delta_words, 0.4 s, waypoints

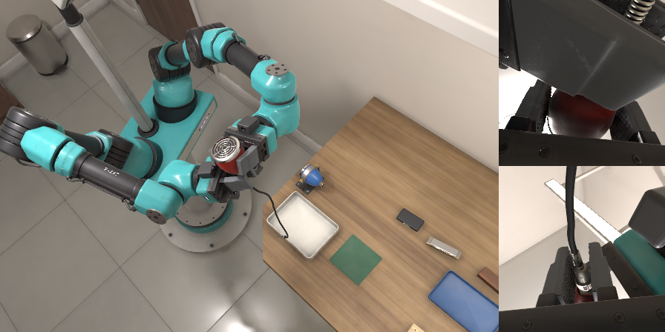R -140 802 406, 92 -35 -18, 22 8 97, 18. L -162 734 412, -54 -33 -78, 84 -21 -49, 60. Camera 1396, -14 87 47, 99 16 0

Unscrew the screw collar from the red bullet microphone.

R left 1 near 1 tipaway 2 cw 9 tipright 1 close 18 L up 1 near 1 tipaway 0 close 10
